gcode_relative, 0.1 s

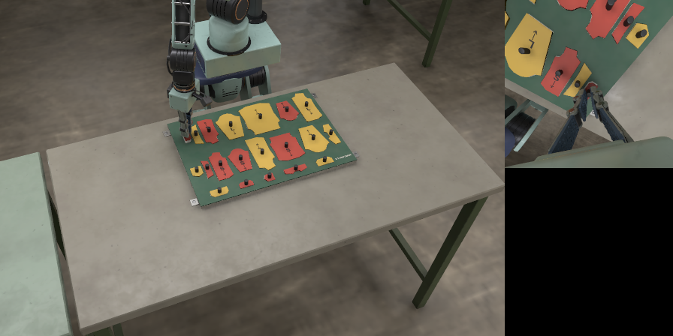R 264 -227 41, -3 -4 -100, 78 -63 0, 10. Base. Camera 1440 -466 1222, -61 24 -76, 35 94 2

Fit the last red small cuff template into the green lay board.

G91 G1 X-0.1 Y0.0 Z-1.3 A0.0 B0.0 C0.0 S0.0
